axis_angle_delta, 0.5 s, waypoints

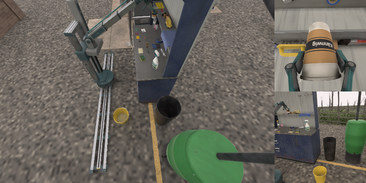R 990 214 1418, 68 13 -73, -20 98 0, 73. Base. Camera 925 -1401 2069, -7 50 -86, 100 9 -2

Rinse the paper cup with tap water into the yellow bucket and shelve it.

position: 8.7 1.6 -1.2; gripper: 7.2
base: 0.0 0.0 0.0
